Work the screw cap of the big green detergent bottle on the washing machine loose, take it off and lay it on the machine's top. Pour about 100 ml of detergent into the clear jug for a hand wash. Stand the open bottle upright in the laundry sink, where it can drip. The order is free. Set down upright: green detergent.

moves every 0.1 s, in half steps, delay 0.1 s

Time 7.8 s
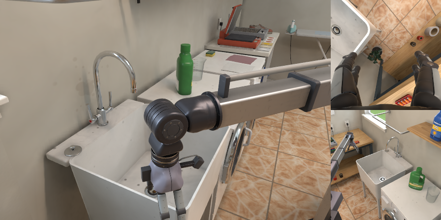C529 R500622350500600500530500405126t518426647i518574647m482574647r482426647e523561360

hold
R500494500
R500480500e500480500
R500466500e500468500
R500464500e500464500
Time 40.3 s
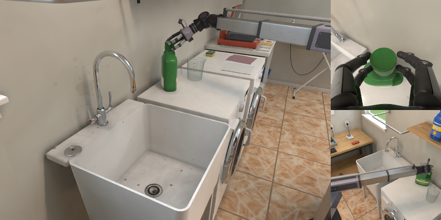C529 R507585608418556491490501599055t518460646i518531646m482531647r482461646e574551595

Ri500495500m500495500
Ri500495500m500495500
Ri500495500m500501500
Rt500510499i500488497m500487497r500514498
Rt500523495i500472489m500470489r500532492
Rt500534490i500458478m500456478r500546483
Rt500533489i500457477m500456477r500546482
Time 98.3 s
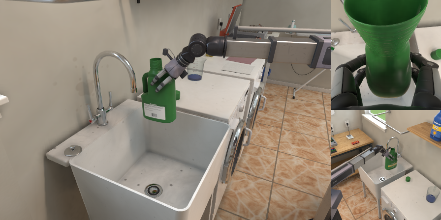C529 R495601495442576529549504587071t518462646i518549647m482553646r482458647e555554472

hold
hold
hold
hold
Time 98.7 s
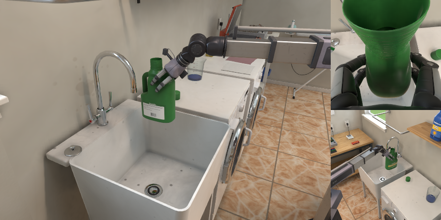C529 R495601495442576529549504587071t518462646i518549647m482553646r482458647e555554472

hold
hold
hold
hold
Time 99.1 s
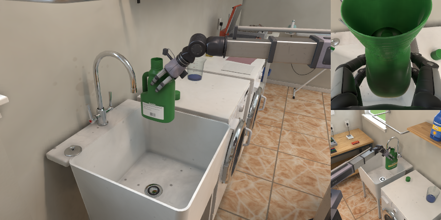C529 R495601495442576529549504587071t518462646i518549647m482553646r482458647e555554472

hold
hold
hold
hold
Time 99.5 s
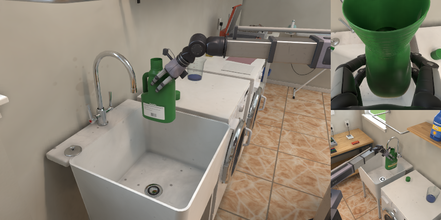C529 R494601495441576529549504587071t518462646i518549647m482553646r482458647e555554472

hold
hold
hold
hold
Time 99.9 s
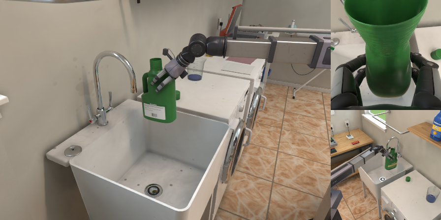C529 R495601495442576529549504587071t518462646i518549647m482553646r482458647e555554472

hold
hold
hold
hold
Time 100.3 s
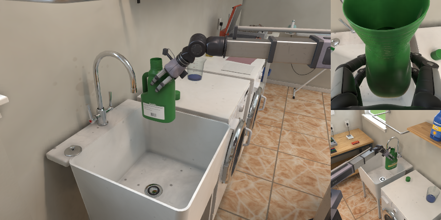C529 R495601495442576529549504587071t518462646i518549647m482553646r482458647e555554472

hold
hold
hold
hold
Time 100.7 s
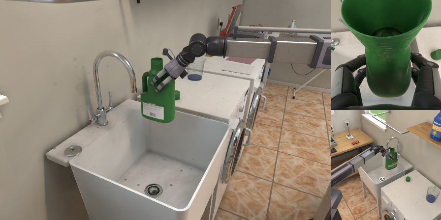C529 R495601495442576529549504587071t518462646i518549647m482553646r482458647e555554472

hold
hold
hold
hold
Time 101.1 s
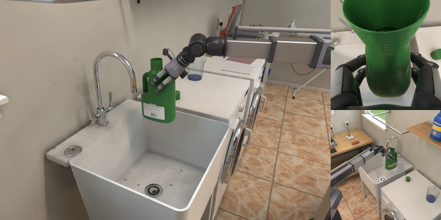C529 R495601495441576529549504587071t518462646i518549647m482553646r482458647e555554472

hold
hold
hold
hold
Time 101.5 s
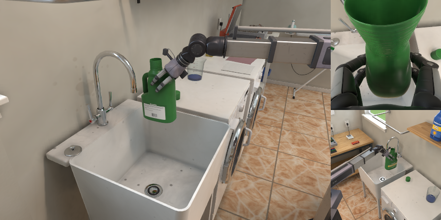C529 R495601495442576529549504587071t518462646i518549647m482553646r482458647e555554472

hold
hold
hold
hold
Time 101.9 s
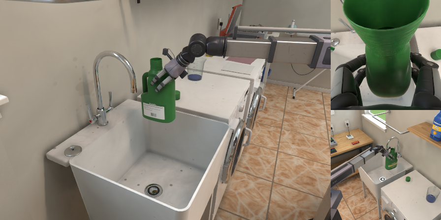C529 R495601495442576529549504587071t518462646i518549647m482553646r482458647e555554472

hold
hold
hold
hold
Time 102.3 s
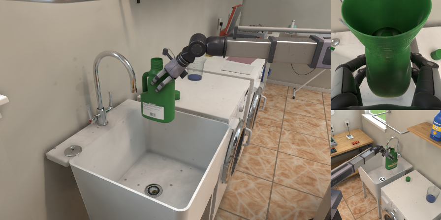C529 R495601495442576529549504587071t518462646i518549647m482553646r482458647e555554472

hold
hold
hold
hold
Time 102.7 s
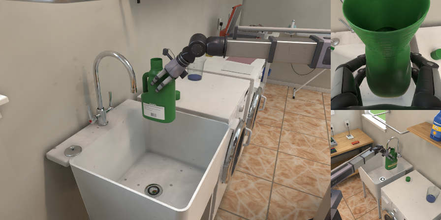C529 R495601495442576529549504587071t518462646i518549647m482553646r482458647e555554472

hold
hold
hold
hold
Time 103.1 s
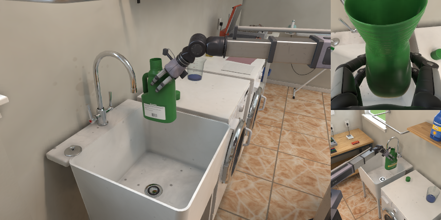C529 R495601495442576529549504587071t518462646i518549647m482553646r482458647e555554472

R504496498501500498500
hold
hold
hold
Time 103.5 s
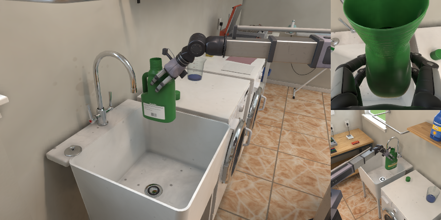C529 R495601495442576529549504587071t518462646i518549647m482553646r482458647e555554472

hold
hold
hold
hold
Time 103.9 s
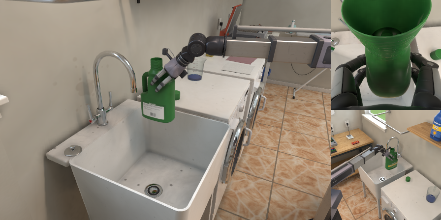C529 R495601495442576529549504587071t518462646i518549647m482553646r482458647e555554472

R503496500
hold
hold
hold
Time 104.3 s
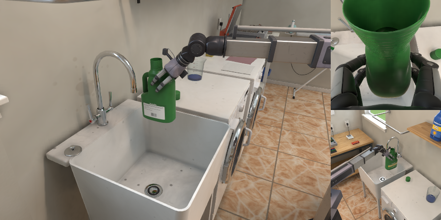C529 R495601495442576529549504587071t518462646i518549647m482553646r482458647e555554472

hold
hold
hold
hold
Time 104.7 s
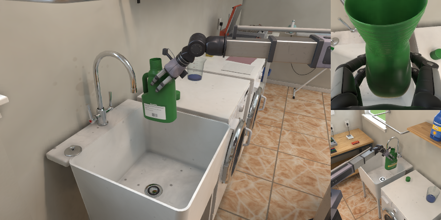C529 R495601495442576529549504587071t518462646i518549647m482553646r482458647e555554472

hold
hold
hold
hold
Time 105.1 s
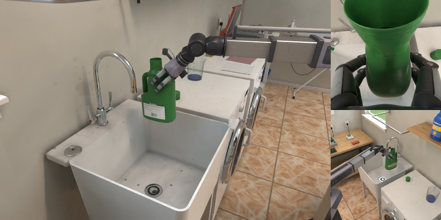C529 R495601495442576529549504587071t518462646i518549647m482553646r482458647e555554472

hold
hold
hold
hold
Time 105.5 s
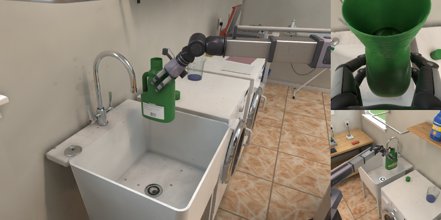C529 R495601495442576529549504587071t518462646i518549647m482553646r482458647e555554472

hold
hold
hold
hold
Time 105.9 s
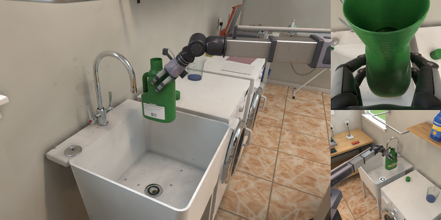C529 R495601495442576529549504587071t518462646i518549647m482553646r482458647e555554472

hold
hold
hold
hold
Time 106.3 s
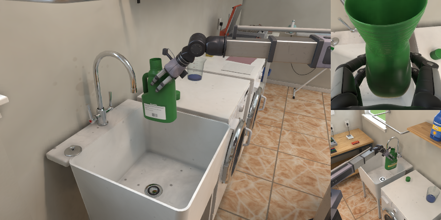C529 R495601495442576529549504587071t518462646i518549647m482553646r482458647e555554472

hold
hold
hold
hold
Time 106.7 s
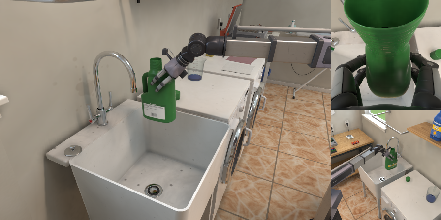C529 R495601495442576529549504587071t518462646i518549647m482553646r482458647e555554472

hold
hold
hold
hold
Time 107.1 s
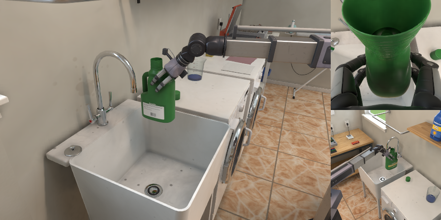C529 R495601495442576529549504587071t518462646i518549647m482553646r482458647e555554472

hold
hold
hold
hold
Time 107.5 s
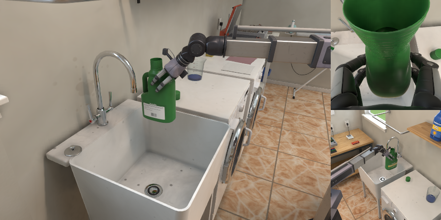C529 R495601495442576529549504587071t518462646i518549647m482553646r482458647e555554472

hold
hold
hold
hold
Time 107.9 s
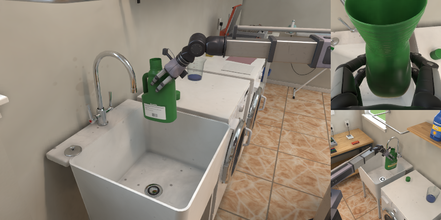C529 R495601495442576529549504587071t518462646i518549647m482553646r482458647e555554472

hold
hold
hold
hold
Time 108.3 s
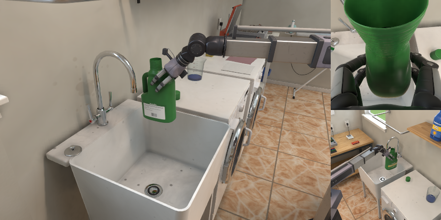C529 R495601495442576529549504587071t518462646i518549647m482553646r482458647e555554472

hold
hold
hold
hold
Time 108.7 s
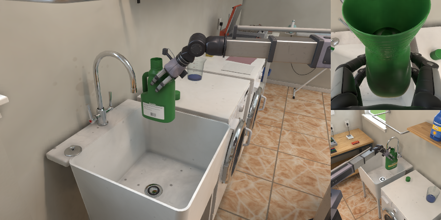C529 R495601495442576529549504587071t518462646i518549647m482553646r482458647e555554472

hold
hold
hold
hold
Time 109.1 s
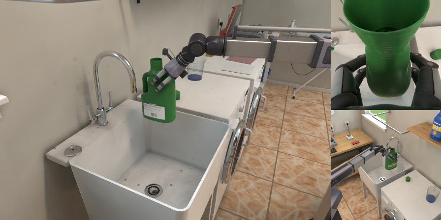C529 R495601495442576529549504587071t518462646i518549647m482553646r482458647e555554472

hold
hold
R504502498e505512497
R503510500e505520497
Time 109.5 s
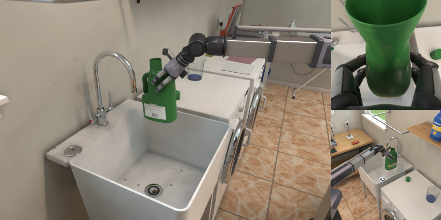C529 R495601495442576529549504587071t518462646i518549647m482553646r482458647e555554472

R504520498e505528497
R501524498e504532498
R504532498e504536498
R504540498e501540498
